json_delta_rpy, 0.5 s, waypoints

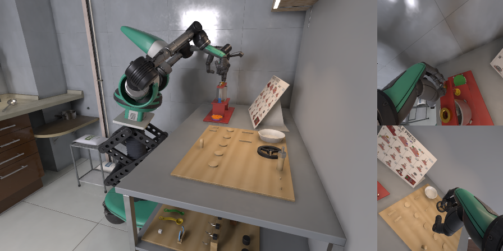R 471 -235 328, 6 0 -100, 100 1 6, 17, tips 17 24 106, 17 70 108, 6 43 74, -10 40 66, -21 39 59. L 554 239 238, 0 0 -100, 1 -100 0, 12, tips 15 -34 124, 24 -61 126, 6 -60 126, -10 -40 65, -21 -39 60. Base. Camera 393 -1259 447, -5 94 -35, 100 6 0

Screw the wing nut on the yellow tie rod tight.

{"right": {"position": {"x": -0.5, "y": 0.3, "z": -0.3}, "thumb": {"thumb_x": -0.1, "thumb_y": 0.0, "thumb_z": 0.0}, "index": {"index_x": 0.0, "index_y": -0.7, "index_z": -0.1}, "middle": {"middle_x": -0.2, "middle_y": 0.0, "middle_z": -0.1}, "little": {"little_x": 0.2, "little_y": -0.1, "little_z": 0.0}}, "left": {"position": {"x": -1.1, "y": -0.8, "z": -1.2}, "rotation": {"roll": -0.3, "pitch": -0.2, "yaw": -59.5}, "grip": 0.00, "thumb": {"thumb_x": 1.2, "thumb_y": -15.8, "thumb_z": -6.3}, "index": {"index_x": -1.6, "index_y": 7.8, "index_z": -3.1}, "middle": {"middle_x": -0.5, "middle_y": 7.1, "middle_z": -3.7}, "ring": {"ring_x": -0.1, "ring_y": 0.0, "ring_z": -3.3}, "little": {"little_x": -0.1, "little_y": 0.0, "little_z": -2.8}}, "base": {"forward": -0.1, "left": -0.1, "turn_left": 0.0}}
